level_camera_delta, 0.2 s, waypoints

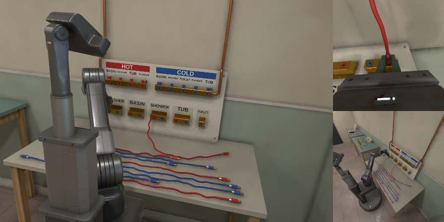R -359 590 1578, 11 88 46, -97 0 23, 16. Base. Camera 1531, 2 34 94, 100 -6 0

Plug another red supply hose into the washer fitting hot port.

R502499507501500500484 B500500500
